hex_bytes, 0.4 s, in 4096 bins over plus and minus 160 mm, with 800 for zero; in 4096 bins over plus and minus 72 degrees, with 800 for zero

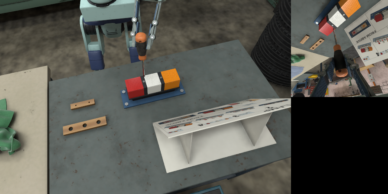R -25 426 446, -18 71 -68, 97 0 -26, 32. Camera 720, -3 86 50, 100 4 0

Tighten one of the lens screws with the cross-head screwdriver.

81A7F68347FB7FB7FEFFF
